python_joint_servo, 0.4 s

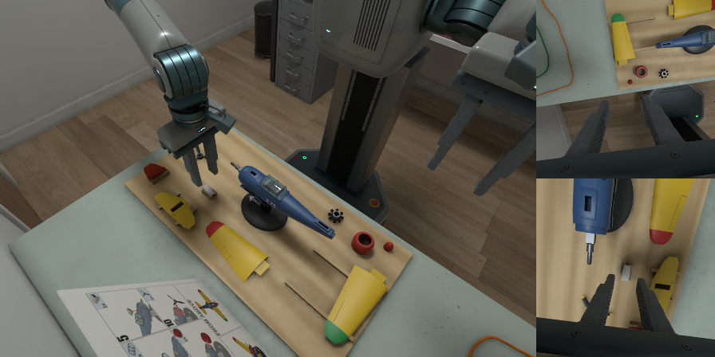R joints 96 20 -102 97 -85 80 -14, 599 -41 882, 0 0 -100, 100 0 0, 36. L joints 131 65 -106 119 -65 101 -126, 453 368 1105, 0 0 -100, 0 -100 0, 54. Torso joints 644. Base. Camera 833 349 1427, -47 -40 -79, -67 74 2
right.servo_j([1.682, 0.352, -1.772, 1.692, -1.487, 1.393, -0.249])
right.gripper.move(0.036)
left.servo_j([2.283, 1.140, -1.842, 2.081, -1.128, 1.760, -2.198])
left.gripper.move(0.054)
torso.move(0.644)
base.move(0.000, 0.000, 0.000)

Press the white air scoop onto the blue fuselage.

right.servo_j([1.656, 0.349, -1.787, 1.687, -1.512, 1.374, -0.239])
left.servo_j([2.283, 1.139, -1.842, 2.080, -1.128, 1.760, -2.198])
